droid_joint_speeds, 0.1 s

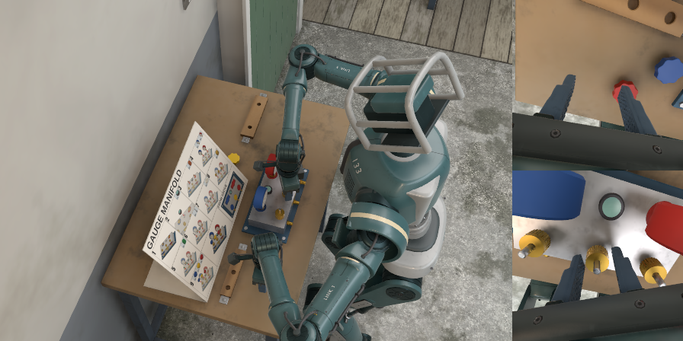R joints 85 16 -97 117 -98 84 -107, 313 1 74, 0 1 -100, 47 -88 -1, 36. L joints 106 77 -124 137 -102 75 -114, 295 285 62, 0 0 -100, 8 -100 0, 56. Torso joints 385. Base. Camera 80 984 1784, 17 -51 -85, -95 -30 -1

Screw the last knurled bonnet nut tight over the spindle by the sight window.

[0.07, -0.02, -0.06, -0.04, 0.10, -0.07, -2.17, 0.67, 0.00, 0.00, 0.00, 0.00, 0.00, 0.00, 0.00, 0.50, 0.000, 0.000, 0.000, 0.00]
